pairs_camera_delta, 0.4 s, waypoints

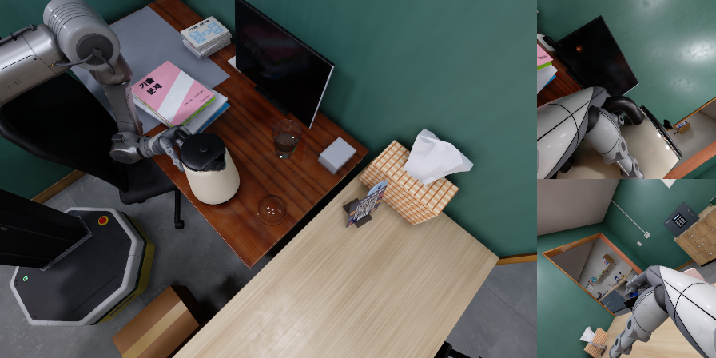R -448 526 208, 66 -66 35, 75 56 -35, 104, tips 9 -10 133, 25 112 135, 7 113 135, -11 113 131. L -208 -83 718, 81 49 -32, -57 78 -26, 41, tips 8 13 132, 22 -45 69, 6 -43 68, -10 -41 64. Camera 780, 1 -39 -92

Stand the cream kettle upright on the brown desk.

R: position x=+0 y=+0 z=+0 rotation rx=+0.0 ry=+0.1 rz=+0.0 | L: position x=-3 y=-2 z=+3 rotation rx=-0.3 ry=-0.4 rz=+0.0 grip=-1 thumb thumb_x=+0 thumb_y=-1 thumb_z=+0 index index_x=+1 index_y=+0 index_z=-1 middle middle_x=+0 middle_y=+0 middle_z=+0 ring ring_x=+0 ring_y=+0 ring_z=+0
